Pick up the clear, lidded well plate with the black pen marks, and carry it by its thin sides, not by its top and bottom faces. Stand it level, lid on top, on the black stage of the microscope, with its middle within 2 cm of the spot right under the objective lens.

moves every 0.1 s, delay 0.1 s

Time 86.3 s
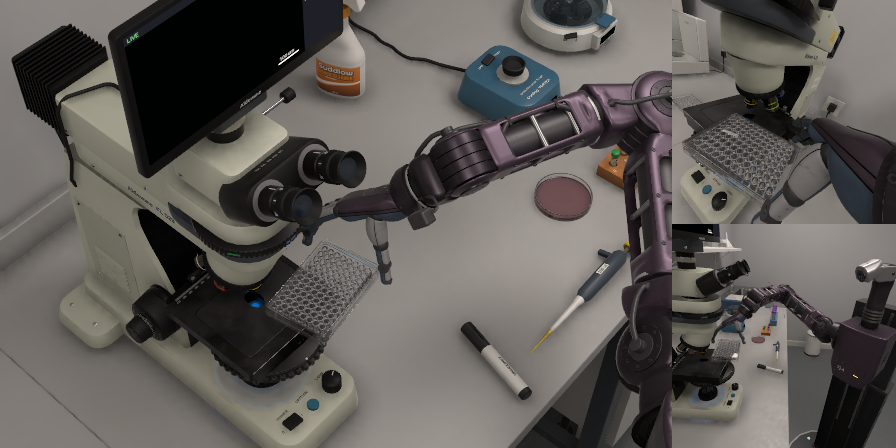C550 R501774460475591467412494548081t511486602i521613589m503597604r488601598l470601574e595744490

Rt499511503m500492502
Rt499519503m499492501
Rt499515502m499492501
Rt502513502m499492501
Rt503508502
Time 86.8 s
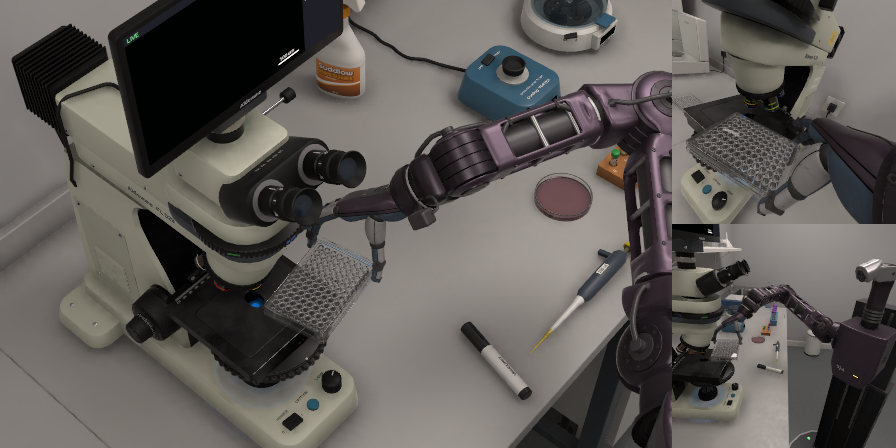C550 R501774460475591467412493548081t511499605i521613589m502591605r488601598l470601574e595743490

hold
Rt503507502
Rt503507501m501491501
Rt500507501
hold
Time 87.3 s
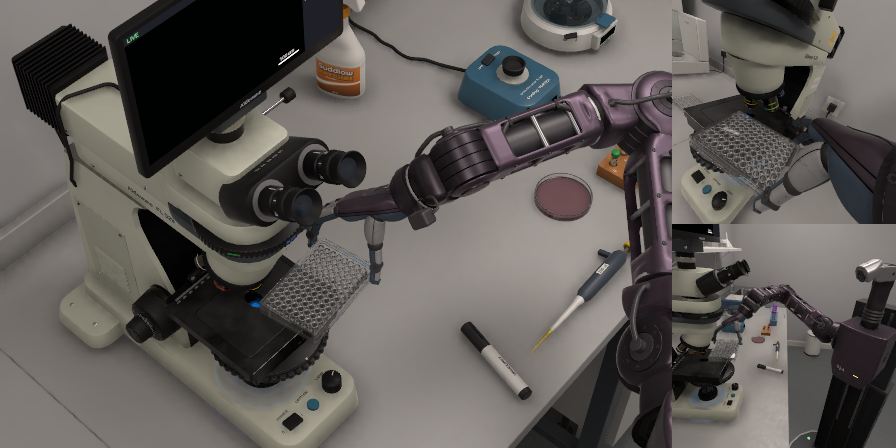C550 R501774460475591467412493548081t516499606i521613589m502591605r488601598l470601574e595743490

hold
R493499499500503500500
R485499498501505500500
R479500498500506500500
R478500498500507500500e470522503
